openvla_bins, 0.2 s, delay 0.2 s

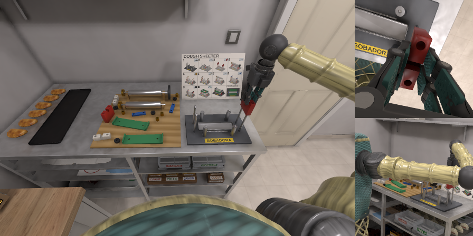R 343 -90 679, 0 71 71, 100 -2 2, 22. Base. Head -19 45. Camera 1497, 0 -70 -71

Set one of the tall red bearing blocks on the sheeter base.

128 130 130 128 128 128 27 128 128 128 128 128
